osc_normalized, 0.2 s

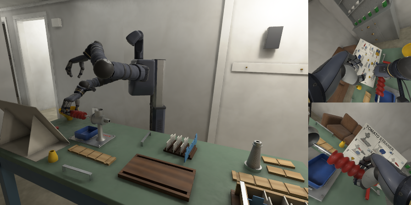R 518 201 144, 11 23 -97, 52 82 26, 37, tips 15 21 124, 21 74 125, 4 72 125, -12 70 121, -27 88 110. L 476 200 389, 16 6 -99, -98 -11 -17, 26, tips 15 -26 124, 21 -68 126, 4 -67 125, -12 -68 121, -28 -70 109. Base. Camera 228 1277 487, -23 -94 -25, -97 23 3

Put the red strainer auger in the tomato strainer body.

[-0.103, 0.077, -0.011, 0.010, 0.003, -0.014, 0.53, 0.000, 0.000, 0.000, 0.000, 0.000, 0.000, 0.000, 0.000, 0.000, 0.000, 0.000, 0.000, 0.000, 0.000, 0.000, 0.000, 0.000, 0.000, 0.000, 0.000, 0.000, 0.45, 0.000, 0.000, 0.000, 0.000, 0.000, 0.000, 0.000, 0.000, 0.000, 0.000, 0.000, 0.000, 0.000, 0.000, 0.000, 0.000, 0.000, 0.000]
